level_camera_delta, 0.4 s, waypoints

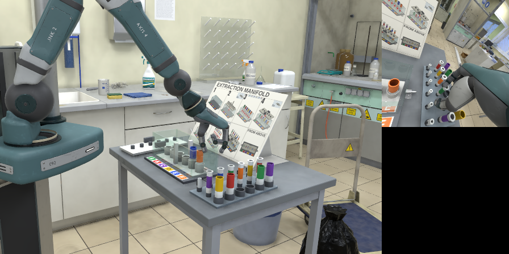R 78 331 1039, -1 99 14, 100 0 4, 21, tips 15 22 124, 15 72 125, 6 43 74. Base. Camera 464, 1 25 97, 100 -3 0

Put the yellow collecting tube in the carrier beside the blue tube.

R510515410495514500499t500500500i500500500m500501500 B500500500
